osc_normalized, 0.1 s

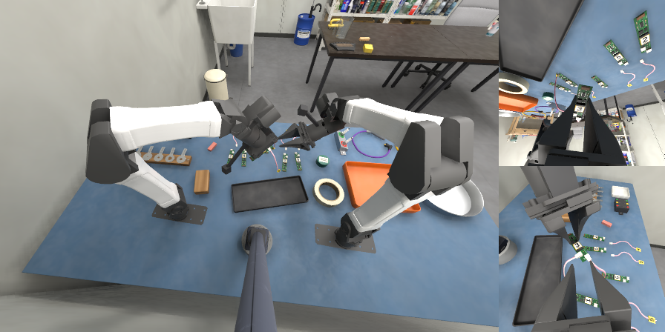R 312 -40 176, -15 78 -61, 92 34 21, 28. L 272 40 138, 44 -33 -83, 74 67 12, 19. Camera -92 11 631, 53 8 -84, 15 -99 0

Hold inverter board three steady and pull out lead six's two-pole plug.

[0.001, 0.000, -0.007, 0.000, 0.000, 0.000, 0.26, 0.026, 0.011, 0.008, 0.030, -0.019, -0.137, 0.77]
